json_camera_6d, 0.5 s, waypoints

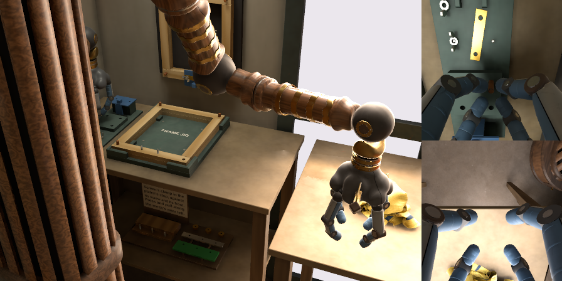R 330 204 1111, 1 85 52, -38 -48 79, 65, tips 0 -42 179, 42 0 179, 0 42 179, -42 0 179. L -426 -107 1779, 1 86 52, -92 20 -32, 24, tips 0 22 179, 21 0 179, 0 -22 179, -22 0 179. Base. Camera 895, -1 -85 -52
{"right": {"position": [0.330, 0.204, 1.111], "rotation": [-0.926, 0.205, -0.318, -0.378, -0.478, 0.793], "gripper": 0.065, "thumb": [0.000, -0.042, 0.179], "index": [0.042, 0.000, 0.179], "middle": [0.000, 0.042, 0.179], "ring": [-0.042, 0.000, 0.179]}, "left": {"position": [-0.426, -0.107, 1.779], "rotation": [0.380, 0.476, -0.793, -0.925, 0.205, -0.321], "gripper": 0.024, "thumb": [0.000, 0.022, 0.179], "index": [0.021, 0.000, 0.179], "middle": [0.000, -0.022, 0.179], "ring": [-0.022, 0.000, 0.179]}, "base": [0.000, 0.000, 0.000]}

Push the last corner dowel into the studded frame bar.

{"right": {"position": [0.330, 0.204, 1.111], "rotation": [-0.926, 0.205, -0.318, -0.378, -0.478, 0.793], "gripper": 0.065, "thumb": [0.000, -0.042, 0.179], "index": [0.041, 0.000, 0.179], "middle": [0.000, 0.042, 0.179], "ring": [-0.042, 0.000, 0.179]}, "left": {"position": [-0.425, -0.095, 1.786], "rotation": [0.381, 0.478, -0.792, -0.925, 0.206, -0.320], "gripper": 0.006, "thumb": [0.000, 0.013, 0.179], "index": [0.012, 0.000, 0.179], "middle": [0.000, -0.011, 0.178], "ring": [-0.013, 0.000, 0.179]}, "base": [0.000, 0.000, 0.000]}
